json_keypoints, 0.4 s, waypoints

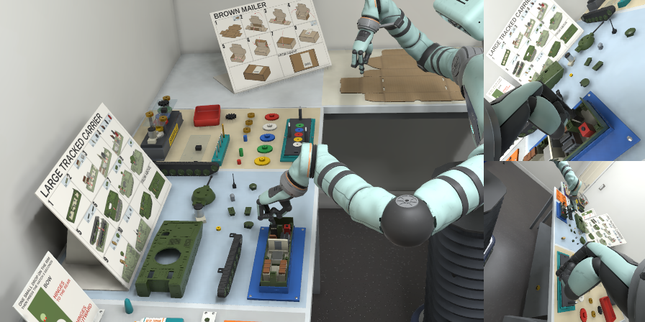R 390 -349 201, 0 0 -100, 53 85 0, 0, tips 17 37 68, 14 40 105, 5 36 63. L 602 209 61, 0 0 -100, -100 -1 0, 0, tips 18 -37 68, 14 -40 105, 5 -36 63. Base. Camera 437 1327 919, 17 -84 -52, -99 -15 -9
{"right": {"points": [389.6, -349.9, 320.8, 384.5, -357.8, 200.8, 395.1, -340.9, 200.9], "thumb": [17.4, 37.3, 67.8], "index": [14.4, 40.2, 104.6], "middle": [5.2, 36.4, 62.6]}, "left": {"points": [602.0, 208.4, 180.7, 592.4, 208.4, 60.6, 612.3, 208.6, 60.7], "thumb": [17.6, -37.3, 67.6], "index": [14.5, -40.1, 104.6], "middle": [4.9, -36.5, 62.5]}, "base": [0.0, 0.0, 0.000]}

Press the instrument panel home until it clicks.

{"right": {"points": [389.2, -350.4, 320.7, 384.2, -358.4, 200.6, 394.8, -341.4, 200.7], "thumb": [17.3, 37.5, 67.9], "index": [14.1, 40.0, 104.2], "middle": [5.1, 36.4, 62.5]}, "left": {"points": [601.8, 208.3, 169.1, 592.1, 208.4, 49.1, 612.1, 208.6, 49.1], "thumb": [17.5, -37.2, 67.5], "index": [14.5, -40.1, 105.3], "middle": [4.9, -36.5, 62.4]}, "base": [-0.1, 0.0, 0.001]}
